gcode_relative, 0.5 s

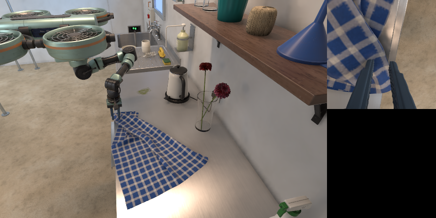R 216 -196 41, -7 9 -99, -100 -4 7, 24. Camera 310 -1120 784, 17 77 -61, 98 -22 -1

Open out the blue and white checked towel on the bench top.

G91 G1 X53.7 Y-47.4 Z69.1 A-2.5 B-2.5 C4.2 S43.1
